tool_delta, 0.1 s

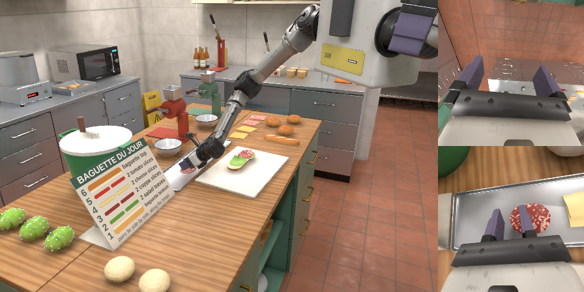R -158 682 1319, -74 59 33, 40 -1 92, 30. L 284 68 522, -15 99 4, 53 5 85, 94. Base. Camera 732, 0 41 91, 100 1 0

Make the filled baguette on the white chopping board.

R490500515501500498500 L500500500 B500500500
